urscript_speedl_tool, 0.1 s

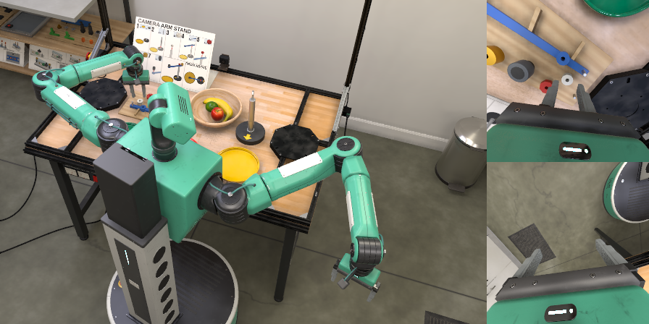R 380 1398 731, 0 100 0, -84 0 55, 110. L -415 1524 1727, 0 100 -1, -100 0 -7, 37. Base. Camera 1584, 3 75 66, 100 -4 0

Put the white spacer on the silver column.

speedl(in_tool([0.000, 0.000, 0.000, 0.00, 0.00, 0.00]), a=5) # right
rq_move(0) # right
speedl(in_tool([0.004, 0.003, 0.005, 0.00, 0.00, 0.00]), a=5) # left
rq_move(169) # left
set_base([0.000, 0.000, 0.00])
